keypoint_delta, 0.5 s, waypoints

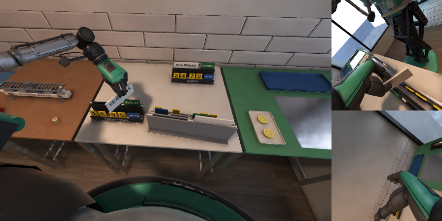R 437 7 155, -55 -6 83, 81 21 55, 96, tips 15 -12 123, 21 106 124, 4 106 125, -13 107 122, -28 104 102. L -197 418 403, 4 100 -1, -81 4 58, 1, tips 15 -38 124, 23 -55 125, 7 -54 125, -10 -42 56, -22 -42 51. Base. Head 15 53. Camera 612, 0 80 60, 100 0 0

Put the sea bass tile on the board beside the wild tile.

R500500500 L434501527506500499481501492t501493498i499503499m500504498r500500500l500500500 B500500500 E500500
